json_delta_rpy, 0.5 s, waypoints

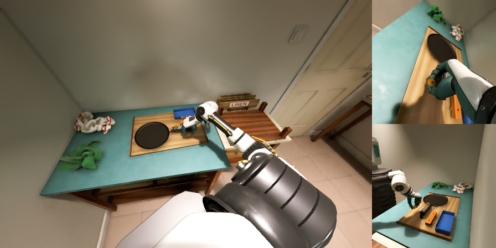R 431 -378 869, 0 0 -100, 64 77 0, 17, tips 16 31 124, 23 64 125, 6 62 124, -10 43 56, -22 42 51. Base. Head -38 47. Camera 60 -55 1493, 53 -42 -74, -62 -79 1

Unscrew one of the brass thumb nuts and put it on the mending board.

{"arm": {"position": {"x": -5.5, "y": 2.7, "z": -39.9}, "rotation": {"roll": 0.6, "pitch": -0.1, "yaw": -10.7}, "grip": 0.02, "thumb": {"thumb_x": 1.2, "thumb_y": 10.8, "thumb_z": -2.9}, "index": {"index_x": -0.4, "index_y": -7.4, "index_z": -2.0}, "middle": {"middle_x": 0.7, "middle_y": -4.2, "middle_z": -1.9}, "ring": {"ring_x": -0.1, "ring_y": 0.3, "ring_z": -0.3}, "little": {"little_x": 0.4, "little_y": 0.0, "little_z": 0.1}}, "head": {"pan": 0.1, "tilt": 0.0}}
